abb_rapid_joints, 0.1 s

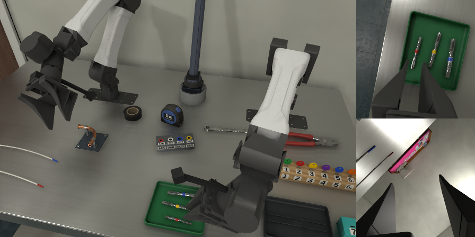R joints -25 -33 154 -1 52 18, 353 -307 117, 88 27 -39, -1 83 56, 75. L joints 13 41 73 57 63 106, 506 82 53, 2 -48 -88, -100 -3 -1, 23. Camera 859 136 621, -75 -17 -64, -22 98 0
T_ROB_R: MoveAbsJ [-24.6,-33.5,154.0,-1.1,52.3,18.4], vmax, fine, tool0;
T_ROB_R: g_MoveTo 75.0;
T_ROB_L: MoveAbsJ [12.5,41.3,73.5,57.2,62.5,106.1], vmax, fine, tool0;
T_ROB_L: g_MoveTo 23.1;

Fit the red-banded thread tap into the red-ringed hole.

T_ROB_L: MoveAbsJ [13.2,43.0,72.7,57.1,63.2,105.5], vmax, fine, tool0;
